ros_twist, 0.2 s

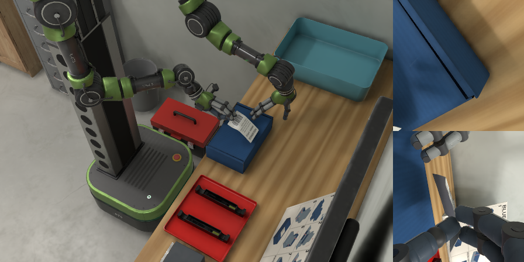R 527 23 158, 97 -3 -22, 22 -1 97, 0, tips 0 -7 145, 12 4 146, -12 6 146. L 633 146 86, -29 -27 -92, 67 63 -39, 126, tips 0 75 146, 12 -75 147, -12 -74 147. Base. Camera 1010 -932 1522, -33 49 -80, 86 50 -5

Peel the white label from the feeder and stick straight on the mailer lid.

right_twist: {linear: {x: -0.003, y: 0.023, z: -0.003}, angular: {x: -0.01, y: 0.02, z: -0.02}}
right_gripper: {position: 0.000}
right_thumb: {thumb_x: 0.000, thumb_y: 0.000, thumb_z: 0.000}
right_index: {index_x: 0.000, index_y: 0.000, index_z: 0.000}
right_middle: {middle_x: 0.000, middle_y: 0.000, middle_z: 0.000}
left_twist: {linear: {x: 0.000, y: 0.000, z: 0.000}, angular: {x: 0.00, y: 0.00, z: 0.00}}
left_gripper: {position: 0.126}
left_thumb: {thumb_x: 0.000, thumb_y: 0.000, thumb_z: 0.000}
left_index: {index_x: 0.000, index_y: 0.000, index_z: 0.000}
left_middle: {middle_x: 0.000, middle_y: 0.000, middle_z: 0.000}
cmd_vel: {linear: {x: 0.000, y: 0.000}, angular: {z: 0.00}}
